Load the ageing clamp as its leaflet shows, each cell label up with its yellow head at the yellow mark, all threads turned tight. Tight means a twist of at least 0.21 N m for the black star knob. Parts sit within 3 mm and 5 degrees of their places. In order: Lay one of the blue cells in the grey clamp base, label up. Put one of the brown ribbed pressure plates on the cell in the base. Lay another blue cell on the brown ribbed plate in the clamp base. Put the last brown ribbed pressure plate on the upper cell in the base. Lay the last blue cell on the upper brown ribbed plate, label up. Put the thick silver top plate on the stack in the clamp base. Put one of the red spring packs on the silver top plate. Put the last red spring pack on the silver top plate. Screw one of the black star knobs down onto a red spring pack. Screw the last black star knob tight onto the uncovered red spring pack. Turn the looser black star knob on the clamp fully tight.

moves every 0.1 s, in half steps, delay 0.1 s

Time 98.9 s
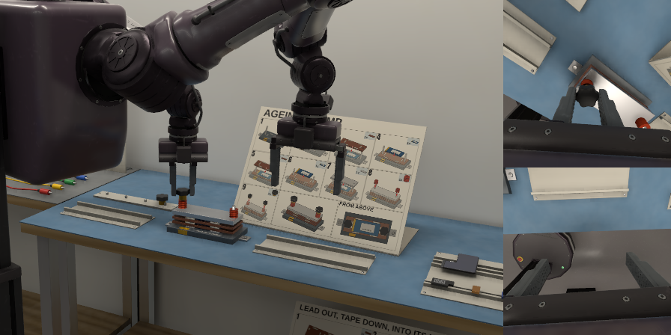C516 R530592537500600500594500465110e526494467 L465619606500600500600500504031e403510618

L499498502500616500500e503504500
L499498502500616500500e503504500
L499498502500614500500e504500498
L499498502500614500500e507502498
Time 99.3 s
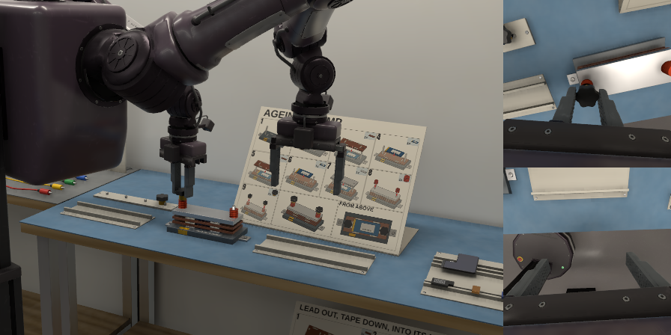C516 R530592537500600500594500465110e526494467 L465619606500600500574500433031e403509617

L499498502500616500500
L500498500501616498500e503502500
L500498500501616498500e499512504
L500498500501614498500e503504500
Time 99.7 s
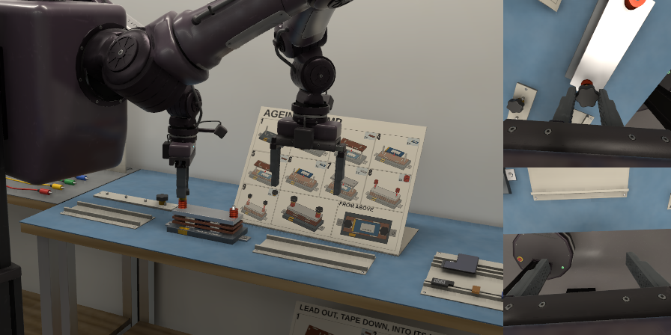C516 R530592537500600500594500465110e526494467 L465619606500600500485500401031e404508617

L500498500501614498500e503502500
L500498500501616498500e504500498
L498498499501616498500e503502500
L498498499500616500500
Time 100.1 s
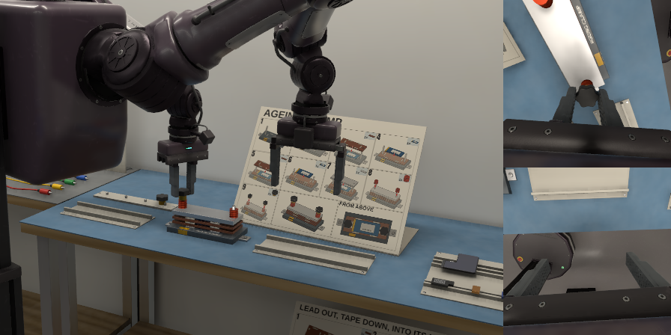C516 R530592537500600500594500465110e526494467 L465620606500600500414500448031e404508617

L498498499500612500500
L498498499500594500500
L498498499500568500500
L498498499500538500500
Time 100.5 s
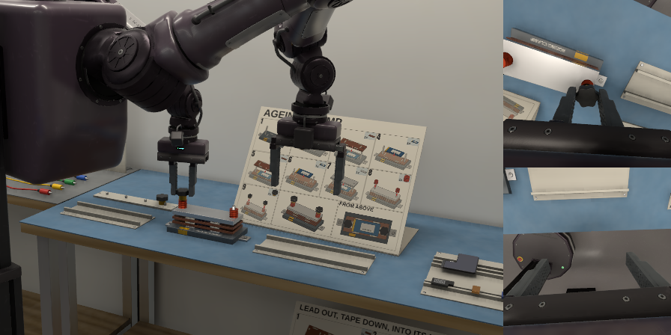C516 R530592537500600500594500465110e526493467 L465620606500600500402500521031e406505615

hold
hold
L498498499500500500510
hold
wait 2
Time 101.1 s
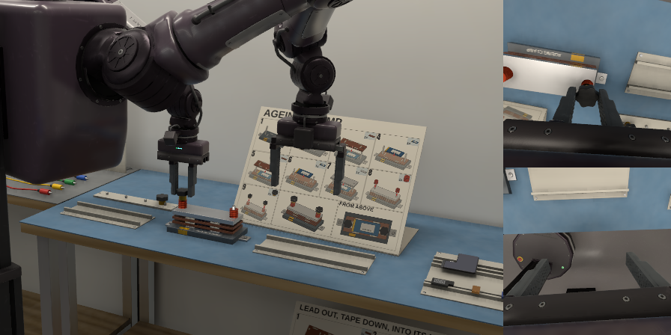C516 R530592537500600500594500465110e526493467 L465620606500600500405500532031e406503614

hold
hold
L496500499500494500500
L494500501500472500500
